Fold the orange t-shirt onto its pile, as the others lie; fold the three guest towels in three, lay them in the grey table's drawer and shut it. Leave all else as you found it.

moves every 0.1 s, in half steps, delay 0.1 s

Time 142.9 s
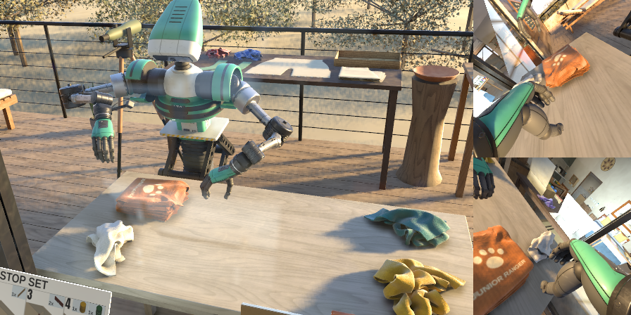C526 R379679621503599486519486403049t515515624i521579625m504578625r487580622l472581609e319650715 L476705593485599503598515489048t515485625i521422625m504422625r488421622l472419609e535677661

R480508483503488501500t500502500i500498500r500498500 L462482494495488497500t500498500m500502500r500502500l500501500
R474510477503486501500t500506500i500497500m500498500r500499500 L448478490494486496500t500495499i500502500m500501500l500501500
R465514470503482501500t500499500i500499500m500499500 L434476484492480496500t500501500i500501500
R460520463504478501500 L422474479492476494500
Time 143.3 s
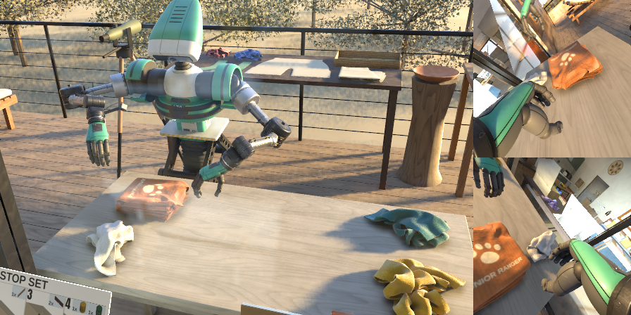C526 R375680617503599488528488405041t515520624i521576625m504576625r487577622l472580609e319651715 L467701591488599499599512497042t515481624i521424625m504424625r488423622l472421609e533677660

R462522460505476503500i500501500 L415472478490474495500
R463522459503476503500 L412474476490474495500
R469522458503476501500 L414480476490474495500
R473524456503476503500 L416484475490476495500
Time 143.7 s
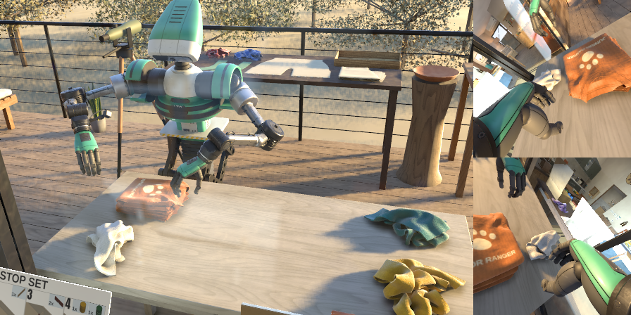C526 R366686607504600492546491412044t515517624i521576625m504576625r488577622l472580609e323654709 L447696585494599490598508518043t515482624i521424625m504424625r488423622l472421609e523677653

R479526456499476504500 L416488475489484499500
R484526457496474506500 L417490473489492504500
R486528458492474509500 L417492471487496504500
R486528458490474509500 L416494469487496504500
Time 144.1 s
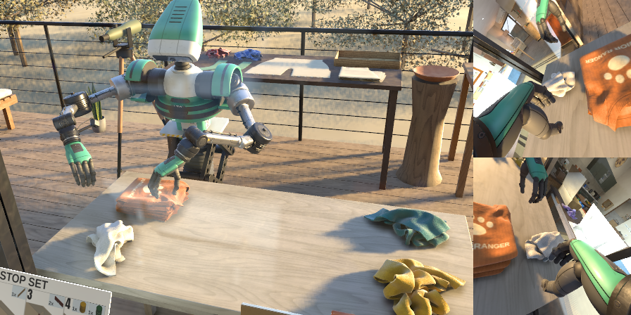C526 R363691599502600492560492421044t515517624i521576625m504576625r488577622l472580609e327656702 L431693579494598483596510525043t515482624i521424625m504424625r488423622l472421609e514677648

R486530458490474509500 L416496469489496504500
R486530458490474508500 L420496469489498504500
R488526464492476507500 L430496473489498506500
R491522472492480507500 L444500476491498505500
